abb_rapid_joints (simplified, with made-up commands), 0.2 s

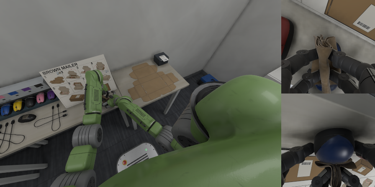R joints -21 -34 65 61 23 -45 -92, 572 19 811, 71 40 -58, -49 87 0, 50, tips 19 -25 144, 18 41 148, -18 95 135, -18 -71 146. L joints -20 12 52 42 131 123 -88, 593 37 835, 15 6 -99, 43 -90 1, 2, tips 19 2 147, 18 -16 146, -18 -12 147, -18 6 147. Torso joints 655. Base. Camera 96 -33 1490, 49 -26 -83, -46 -89 0
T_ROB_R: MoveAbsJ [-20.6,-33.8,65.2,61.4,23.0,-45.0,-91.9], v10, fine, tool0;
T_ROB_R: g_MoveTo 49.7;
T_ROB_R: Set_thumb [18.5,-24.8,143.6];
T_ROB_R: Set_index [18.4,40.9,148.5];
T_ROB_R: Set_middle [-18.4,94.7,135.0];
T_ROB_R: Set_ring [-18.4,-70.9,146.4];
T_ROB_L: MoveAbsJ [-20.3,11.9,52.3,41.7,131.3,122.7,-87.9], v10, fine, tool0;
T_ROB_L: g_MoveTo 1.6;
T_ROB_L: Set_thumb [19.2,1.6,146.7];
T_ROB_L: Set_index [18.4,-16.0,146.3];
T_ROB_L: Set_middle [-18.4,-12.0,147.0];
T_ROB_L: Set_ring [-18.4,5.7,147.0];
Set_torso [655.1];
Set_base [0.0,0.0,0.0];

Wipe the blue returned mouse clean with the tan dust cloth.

T_ROB_R: MoveAbsJ [-20.7,-33.5,65.1,61.2,22.5,-44.8,-91.8], v10, fine, tool0;
T_ROB_R: g_MoveTo 35.0;
T_ROB_R: Set_thumb [18.4,-10.7,138.3];
T_ROB_R: Set_index [18.4,19.1,145.4];
T_ROB_R: Set_middle [-18.4,94.4,135.2];
T_ROB_R: Set_ring [-18.4,-71.1,146.3];
T_ROB_L: MoveAbsJ [-23.0,5.9,54.9,46.2,129.2,122.5,-85.6], v150, fine, tool0;
T_ROB_L: g_MoveTo 0.0;
T_ROB_L: Set_thumb [18.3,-20.8,133.3];
T_ROB_L: Set_index [18.4,17.0,129.3];
T_ROB_L: Set_middle [-18.4,20.5,128.5];
T_ROB_L: Set_ring [-18.4,-25.8,126.5];
